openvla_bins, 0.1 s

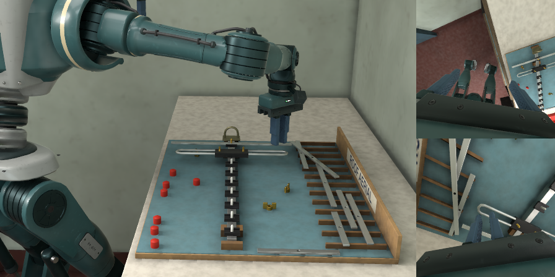R 179 2 1415, -1 94 34, -80 20 -56, 17. L -226 -315 1519, 0 94 34, 82 20 -54, 110. Base. Camera 564, 0 -94 -34

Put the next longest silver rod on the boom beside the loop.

141 128 133 129 142 134 46 128 128 128 128 128 128 255 128 128 128
